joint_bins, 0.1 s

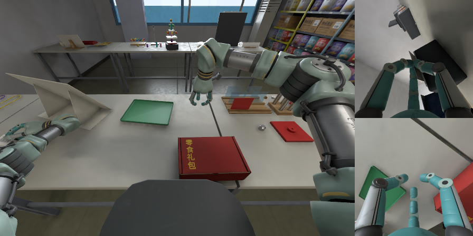R joints 105 22 -97 79 -118 102 23, 610 -108 161, 20 1 -98, -98 -3 -20, 29, tips 0 -23 146, 20 12 147, -20 11 146. L joints 59 53 -70 52 43 -129 154, 447 764 80, -31 95 -6, 2 -6 -100, 0, tips 0 7 145, 5 -4 144, -4 -3 145. Torso joints 248. Base. Head 0 42. Camera 109 3 510, 73 0 -68, 0 -100 0

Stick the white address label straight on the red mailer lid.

128 128 128 128 128 128 128 53 128 128 128 128 128 128 128 128 128 128 128 128 128 128 129 128 71 128 128 128 128 128 128 128 128 128 128 128 128 128 128 128
